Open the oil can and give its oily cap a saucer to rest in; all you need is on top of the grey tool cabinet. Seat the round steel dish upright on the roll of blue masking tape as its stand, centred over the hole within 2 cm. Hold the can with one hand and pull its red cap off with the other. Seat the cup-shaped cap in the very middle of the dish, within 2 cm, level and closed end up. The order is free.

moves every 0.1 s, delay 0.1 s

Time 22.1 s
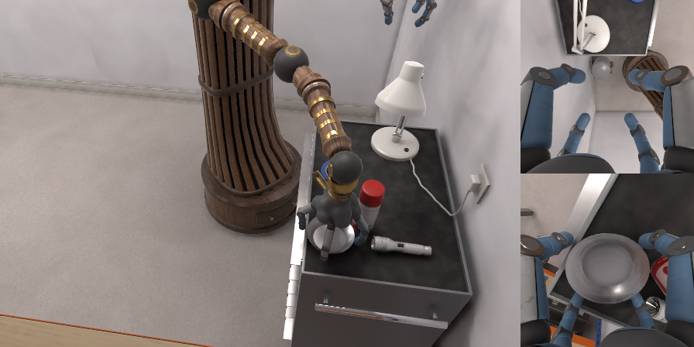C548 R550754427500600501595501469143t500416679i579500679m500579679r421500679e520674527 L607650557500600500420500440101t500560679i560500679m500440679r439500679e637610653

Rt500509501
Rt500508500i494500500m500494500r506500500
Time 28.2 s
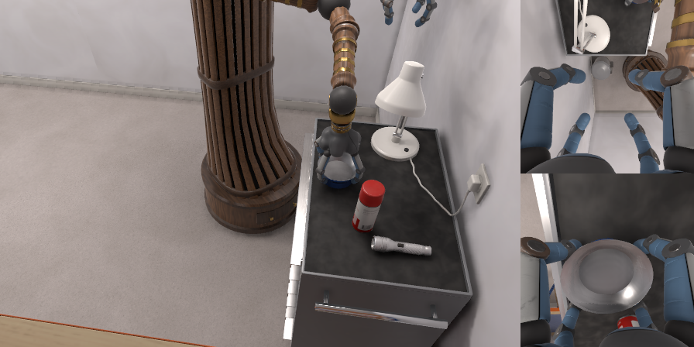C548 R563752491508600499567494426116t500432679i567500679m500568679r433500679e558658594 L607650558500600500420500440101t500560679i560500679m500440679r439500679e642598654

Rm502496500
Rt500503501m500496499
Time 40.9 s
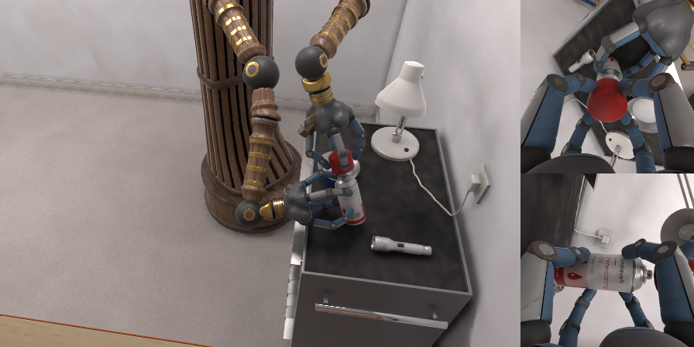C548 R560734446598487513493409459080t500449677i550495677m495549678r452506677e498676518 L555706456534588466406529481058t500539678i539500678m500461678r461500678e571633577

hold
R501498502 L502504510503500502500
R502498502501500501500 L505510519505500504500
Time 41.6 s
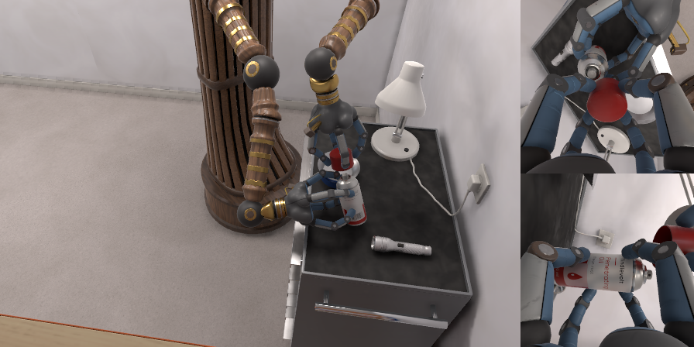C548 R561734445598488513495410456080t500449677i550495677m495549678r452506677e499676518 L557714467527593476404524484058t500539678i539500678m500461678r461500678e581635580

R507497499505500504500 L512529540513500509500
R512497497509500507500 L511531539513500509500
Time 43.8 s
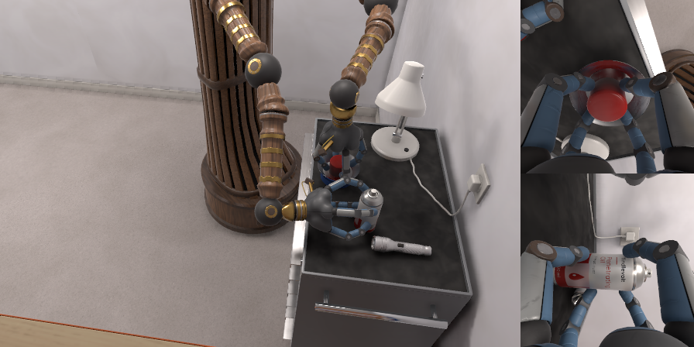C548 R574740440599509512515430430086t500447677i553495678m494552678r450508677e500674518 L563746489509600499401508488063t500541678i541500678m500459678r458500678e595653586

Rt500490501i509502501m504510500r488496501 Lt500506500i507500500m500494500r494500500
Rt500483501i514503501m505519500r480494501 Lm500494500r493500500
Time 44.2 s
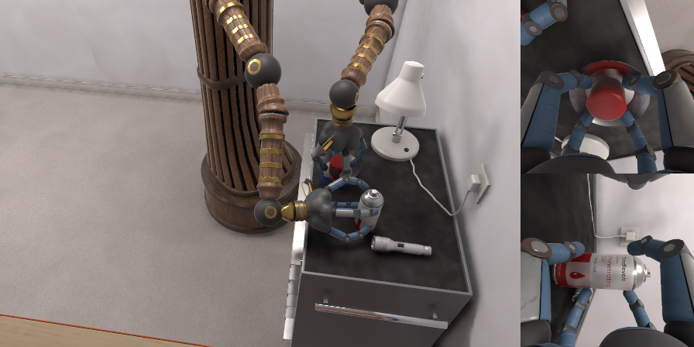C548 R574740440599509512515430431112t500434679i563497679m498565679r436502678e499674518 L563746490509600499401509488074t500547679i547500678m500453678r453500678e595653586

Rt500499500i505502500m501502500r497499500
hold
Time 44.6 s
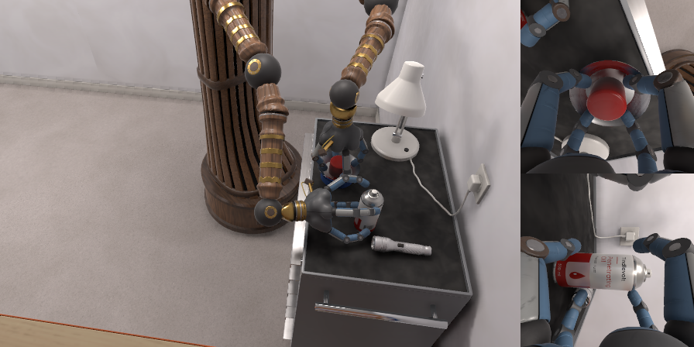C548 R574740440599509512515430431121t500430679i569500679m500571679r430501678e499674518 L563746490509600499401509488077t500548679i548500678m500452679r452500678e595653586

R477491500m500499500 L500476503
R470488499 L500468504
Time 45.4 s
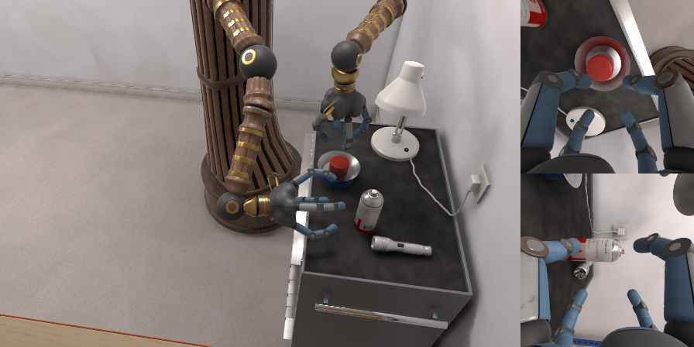C548 R547730436599509512515430431120t500430679i570500679m500570679r430501678e496665514 L563720499509600498401509488077t500548679i548500678m500452679r451500678e606639592

R489494501 L500490509
hold
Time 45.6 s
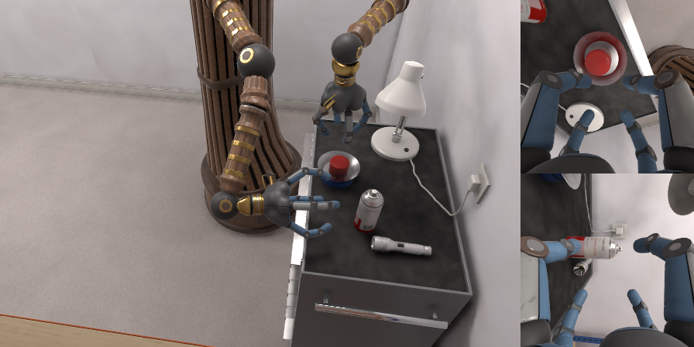C548 R544728436599509512515430431120t500430679i570500679m500570679r430501678e495664513 L562717502509600498401509488077t500548679i548500678m500452679r451500678e608637593

hold
hold
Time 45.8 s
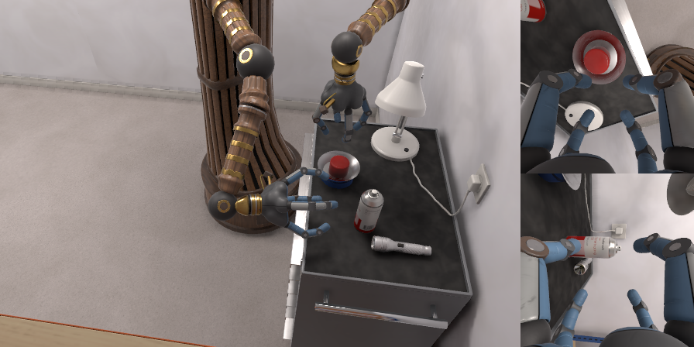C548 R543728436599509512515430431120t500430679i570500679m500570679r430501678e494664513 L562717502509600499401509488077t500548679i548500678m500452679r451500678e609636594

L500499502
hold
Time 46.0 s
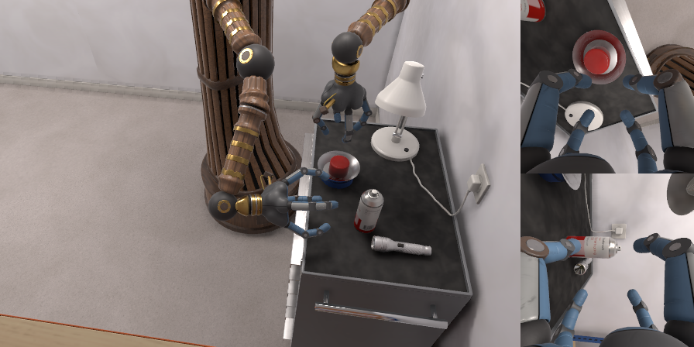C548 R543728436599509512515430431120t500430679i570500679m500570679r430501678e494664513 L563717502509600499401509488077t500548679i548500678m500452679r451500678e608636594

R500498502
hold
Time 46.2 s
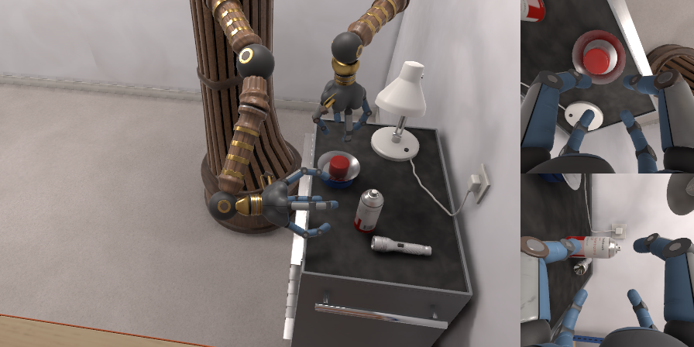C548 R543728436599509512515430431120t500430679i570500679m500570679r430501678e494664513 L562717502509600499401509488077t500548679i548500678m500452679r451500678e608636594

hold
hold
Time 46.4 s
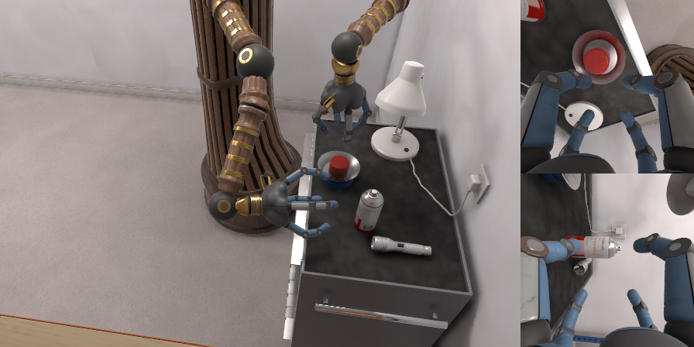C548 R543728436599509512515430431120t500430679i570500679m500570679r430501678e494664513 L562717502509600499401509488077t500548679i548500678m500452679r451500678e608636594

hold
hold
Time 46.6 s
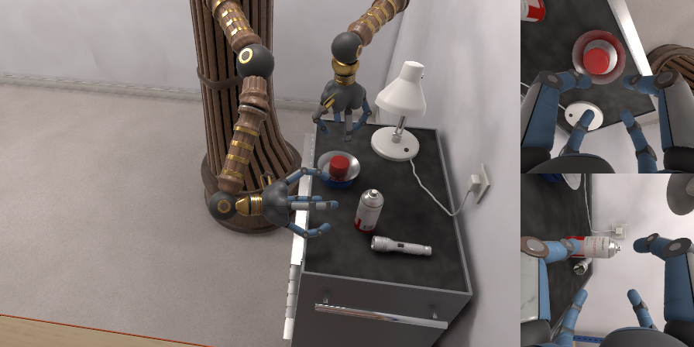C548 R543728436599509512515430431120t500430679i570500679m500570679r430501678e494664513 L562717502509600499401509488077t500548679i548500678m500452679r451500678e608636593

done
